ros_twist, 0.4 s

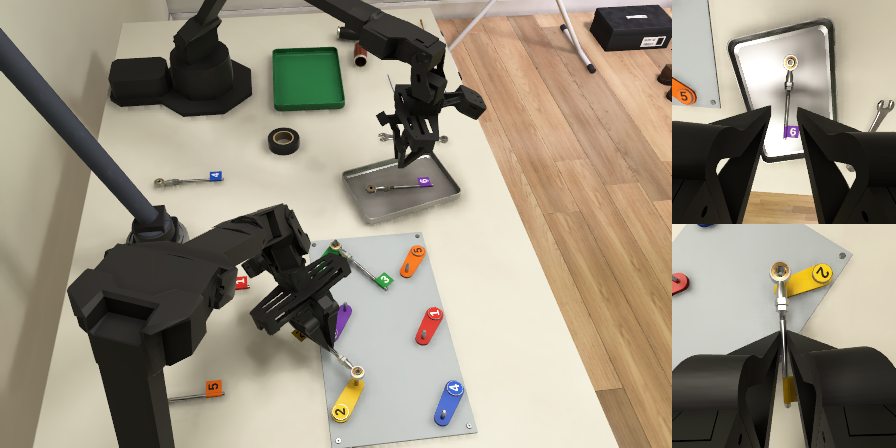R 251 -216 42, 29 -39 -87, -79 -61 0, 5. L 422 106 86, -11 -3 -99, -1 100 -3, 24. Camera 204 -652 801, 9 65 -75, 99 -12 1

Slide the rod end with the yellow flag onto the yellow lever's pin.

right_twist: {linear: {x: 0.000, y: 0.003, z: -0.001}, angular: {x: 0.02, y: 0.00, z: 0.00}}
right_gripper: {position: 0.003}
left_twist: {linear: {x: 0.000, y: 0.000, z: 0.001}, angular: {x: 0.00, y: 0.00, z: 0.00}}
left_gripper: {position: 0.024}
